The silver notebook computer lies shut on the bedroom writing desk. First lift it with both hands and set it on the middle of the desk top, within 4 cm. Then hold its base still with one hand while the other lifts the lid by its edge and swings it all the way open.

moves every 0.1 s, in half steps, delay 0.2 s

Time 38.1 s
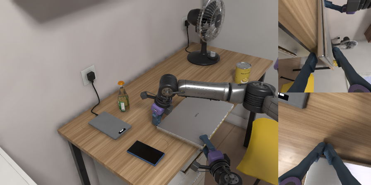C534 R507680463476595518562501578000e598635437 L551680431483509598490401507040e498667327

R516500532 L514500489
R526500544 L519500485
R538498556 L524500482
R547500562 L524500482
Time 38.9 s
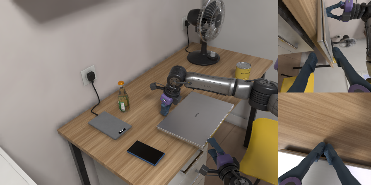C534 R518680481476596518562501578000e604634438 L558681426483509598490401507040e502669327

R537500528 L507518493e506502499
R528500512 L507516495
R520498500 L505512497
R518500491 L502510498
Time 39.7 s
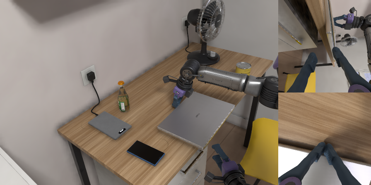C534 R532680490475595518562501578000e615633439 L562686423483509598490401507040e504671326

R510496492
R505490497
R500474502498502502500
R499460504497504504500
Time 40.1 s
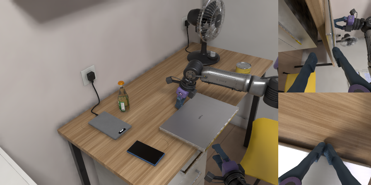C534 R535680489476595518562501578000e617633439 L562686423483509598490401507040e504671326

R506452501494506509500
R515452497493508515500
R527460489490512520500
R534474480487514526500
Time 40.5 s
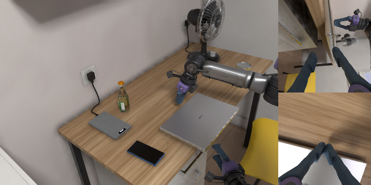C534 R535672489473595516564505576000e618631439 L562686423483509598490401507040e504671326

R541482477486516528500
R543484478486516528500
R541484477486516530500
R541486475484516530500
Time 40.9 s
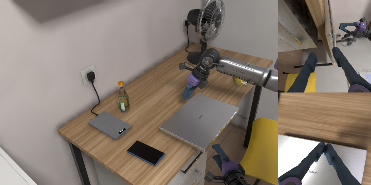C534 R544665485455589512570526567000e638631436 L562686423483509598490401507040e504671326

R543486476484516530500
R543486476486516530500
R543484478486516530500
R543484478484516530500
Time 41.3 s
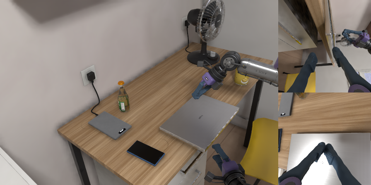C534 R552662481440579509569546555000e652630431 L562686423483509598490401507040e504671326

R543488476484516530500
R544492472486516530500
R545496468486516530500
R545502466486516530500
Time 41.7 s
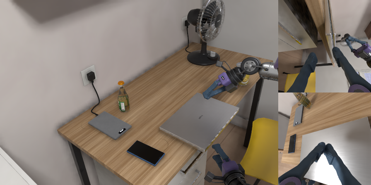C534 R562659475424565510563567540000e668622422 L562686423483509598490401507040e504671326

R548508464486516530500e543470447
R548512462484516530500e541490447
R546512462484516530500
R546512460486516530500
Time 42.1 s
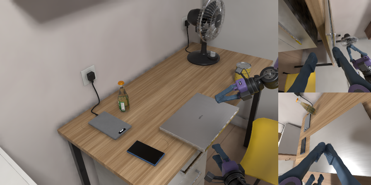C534 R574659467412545516548585522000e682612406 L562686423483509598490401507040e504671326

R548512461486516530500
R548514462486516528500
R539522467487514526500
R529528475487512524500
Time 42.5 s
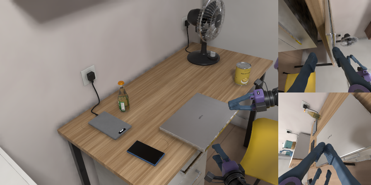C534 R585662459407527524529595507000e691617392 L562686423483509598490401507040e504671326

R514538489488510520500
R502544498491508517500
R495542505494506511500
R495534505497504507500
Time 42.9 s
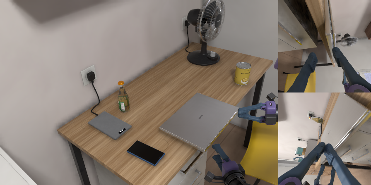C534 R590669454406513531512599496000e693628387 L562686423483509598490401507040e504671326

R495524503
R497514504
R498506502
hold
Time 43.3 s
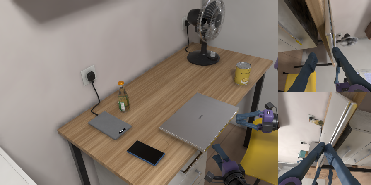C534 R589675455406509533507600494000e692632388 L562686423483509598490401507040e504671326

hold
R498500502
R495502503 L498500502
R493502507 L495500503
R492502509 L493500507
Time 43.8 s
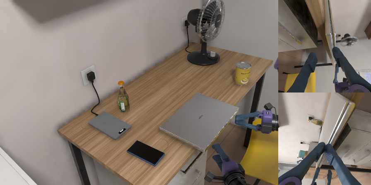C534 R588676456406509533507600494000e691632389 L562686423483509598490401507040e504671326

R492502509 L492500509
R490502508 L490502508
R490500508 L490502508
R490500508 L488500510
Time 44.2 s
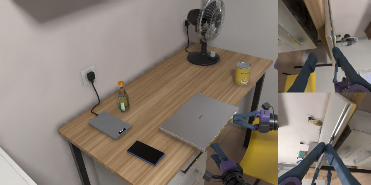C534 R587676458406509533507600494000e690633392 L560686425483509598490401507040e504671326

R490500508 L486500511
R490500510 L481502515
R490500510e495510507 L481504515
R490500508e495512505 L481504513
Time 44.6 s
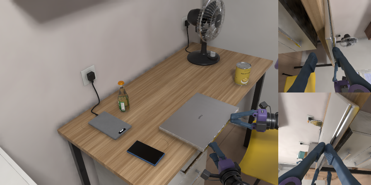C534 R585676459406509533507600494000e689634393 L559686426484508598490401507040e503670326

R492500509e497502507 L484504511
R492500509 L481504513
R490500510 L479504516
R490500508 L474504519
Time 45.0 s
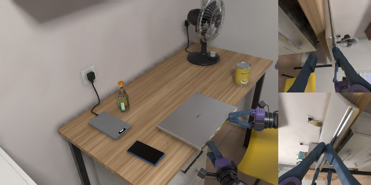C534 R583676460406509533507600494000e688635395 L557686428484508598491401507039e502670326

R490500508 L469504523
R488502510 L464504526
R490504508 L462506527
R491504506 L460506529
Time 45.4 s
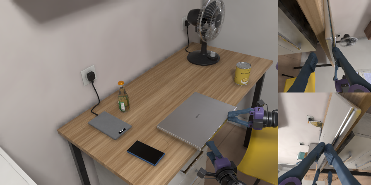C534 R582675461406509533507600494000e688635396 L557686428485507599491401506039e502670326

hold
hold
R495504503
R500504500
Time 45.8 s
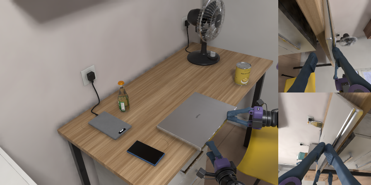C534 R582675462406509533507600494000e688635396 L557686428486506599492400505039e501670326

R505504495
R510506490
R512506490
R510506492
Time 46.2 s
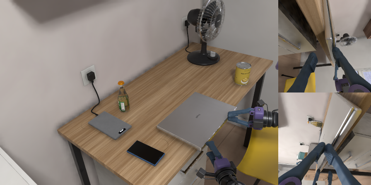C534 R583675461406509533507600494000e688634395 L557686428486506599492400505039e501670326

R505508493
R502508498
R497508504
R492506509
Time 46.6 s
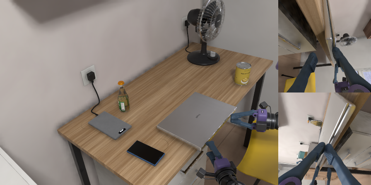C534 R585676459406509533507600494000e689635393 L557686428486506599492400505039e501670326

R490504510
R488502510
R488502512
R488504510
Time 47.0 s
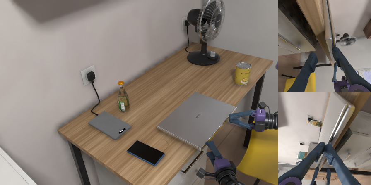C534 R583677460406509533507600494000e688635395 L557686428486506599492400505039e501670326

R490504510
R488504512
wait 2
R485500513 L460504529
R485498513 L460502529
R483494515 L460500529
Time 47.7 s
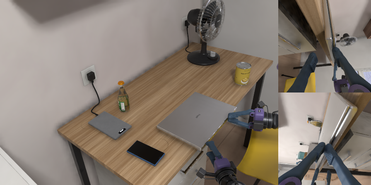C534 R583677461406509533507600494000e688635396 L557686428486506599492400505039e501670326

R483490515 L460498529
hold
L460498529
hold
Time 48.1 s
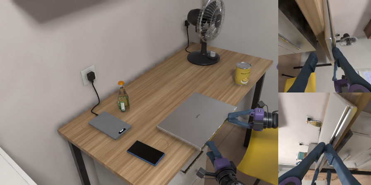C534 R583677461406510533508599493000e688634396 L557685428486507599492401506038e501670326

hold
R480490517 L460498529
R480486519 L460496529
R478482520 L460494529e490482510
R475480522 L460494529
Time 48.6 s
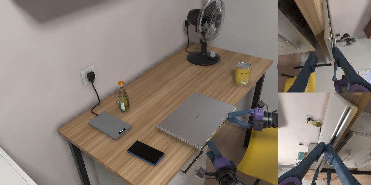C534 R583676461406510533508599493000e688634396 L557685428486507599492401506038e501670326

R473478523 L460494529495494495500
R473476525 L460492529493494495500
R473476525 L460492529
R473478525 L460494529493492495500
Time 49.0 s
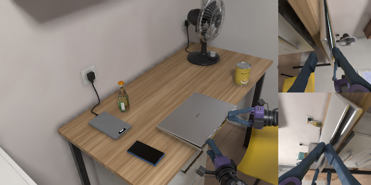C534 R583673461406511533509599492000e688633395 L557682428487508599491401506039e500668327

R473478525 L460494529
R471476525 L460494529493494495500
R471478525 L460494529493494495500
R471478525 L460496529493494495500
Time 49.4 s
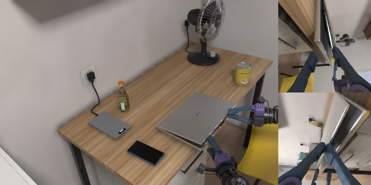C534 R582670461406511533509599492000e689632395 L557679428486509599490401508039e499667327

R471480525 L460496529493494495500
R473482525 L460498527
R473482525 L460498527493492495500
R473482525 L460500527
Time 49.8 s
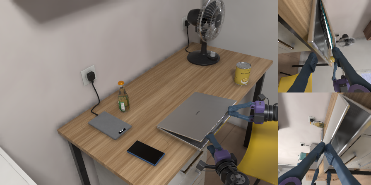C534 R582667461406510533508599493000e689630395 L557676428487510599488401508039e498666328

R473486525 L460502527493494495500
R473490523 L462506527
hold
hold
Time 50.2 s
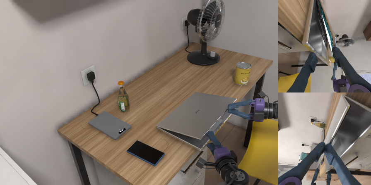C534 R582665462406510533508599493000e689630395 L557674428487511599487401509039e498665328

hold
R478498520 L467514522
R483500515 L473514515
R488502510 L482512509493494497500
R497502504 L492512498
R506504501498500498500 L504512489
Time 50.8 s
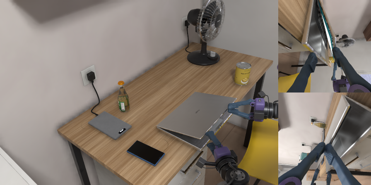C534 R582665462406510533508599493000e689630394 L557674428486511598487401509040e499665328

R514504501497502495500 L520506481e510504502
R522498502493502493500 L529500477e512502502
R525496507490502488500 L522500480
R519496508490502488500
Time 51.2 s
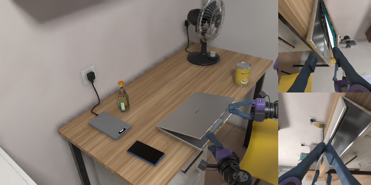C534 R584665462407513534510599492000e690627393 L559675425484514598486402511040e500666328

R513496507493502493500 L503500496
R507498503497502495500
hold
R500500500
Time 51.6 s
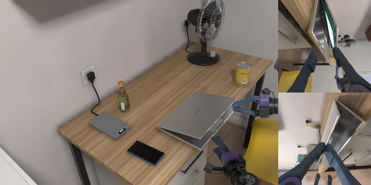C534 R588665463409522534518597485000e691620393 L561675423484514598485402512040e501667328

hold
R500500500500500500540 L500502500500500500510
R500500500500500500540 L498504498502504502500
R500500500500498500540 L499508494505508505500
R498500502500498500540 L496514489509514508500
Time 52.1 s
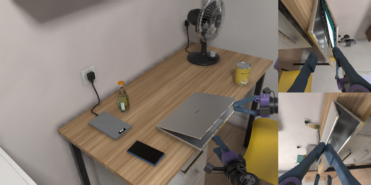C534 R588665463409522535518597485000e691620393 L561675423484514598485402512040e501667328

R493502503500500500524 L496518487512520511500
R487504504 L495520485514522513500
R482504507 L495520485512522511500
R476504510 L496516489509516508500
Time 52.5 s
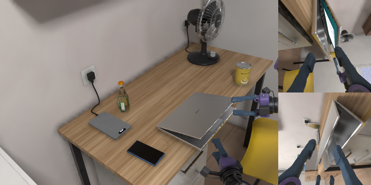C534 R587665464409522534518597485045e690620394 L560678421494507600492401507050e495667325

R471508511 L498512491505512507500
R471508513
R471506513
R471506511
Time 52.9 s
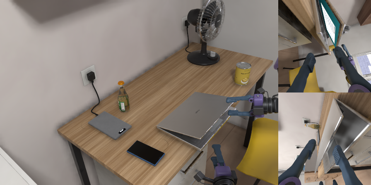C534 R581666466409522534518597485045e687623400 L560682418507500600500400500050e489667322

R474506509
R480504508
R489504504
R496502501
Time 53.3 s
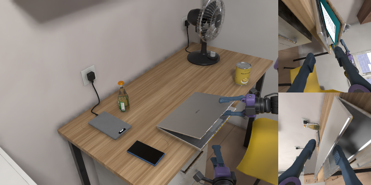C534 R576667468409522534518597485045e684624404 L560682418507500600500400500050e489667322

hold
hold
hold
R500500500500500500460
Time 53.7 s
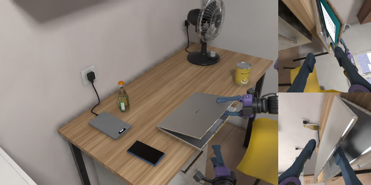C534 R574668469409522534518597485045e683625405 L560682418507500600500400500050e489667322

R500502500500500500460
R500502498500500502460
R500504498502500502463
hold
hold
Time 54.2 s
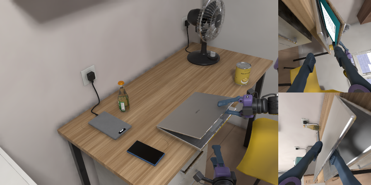C534 R574669468409522534518597485005e684625405 L560682418507500600500400500050e489667322

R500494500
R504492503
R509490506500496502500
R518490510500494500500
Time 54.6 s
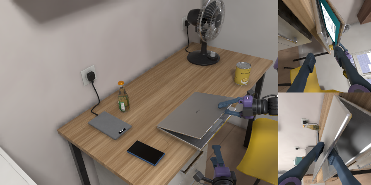C534 R574669468409522534517597485005e684625405 L560682418507500600500400500050e489667322

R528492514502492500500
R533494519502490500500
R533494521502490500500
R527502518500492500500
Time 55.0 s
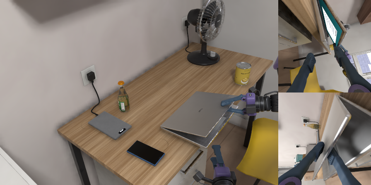C534 R580668471406522528518597486009e683622405 L560682418507500600500400500050e489667322

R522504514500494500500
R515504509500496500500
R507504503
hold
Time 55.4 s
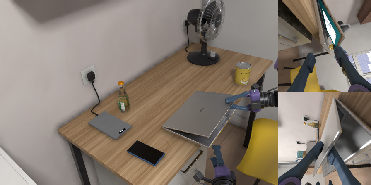C534 R584668475405521523519597487008e683621406 L560682418507500600500400500050e489667322

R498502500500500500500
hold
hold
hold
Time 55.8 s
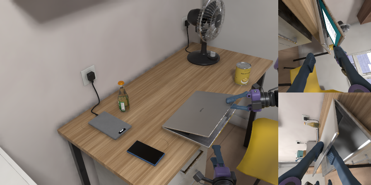C534 R584669475405521523519597487007e682622407 L560682418507500600500400500050e489667322

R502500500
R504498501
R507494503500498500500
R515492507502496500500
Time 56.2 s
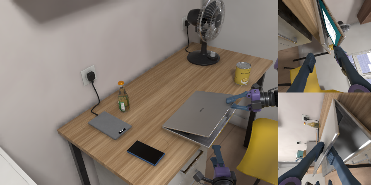C534 R584669475405521523519597487005e682621407 L560682418507500600500400500050e489667322

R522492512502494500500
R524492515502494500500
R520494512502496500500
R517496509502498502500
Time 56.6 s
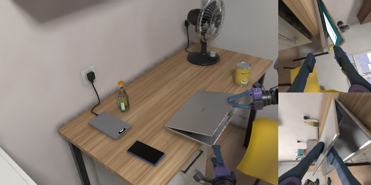C534 R587669477404522519520597487005e682621407 L560682418507500600500400500050e489667322

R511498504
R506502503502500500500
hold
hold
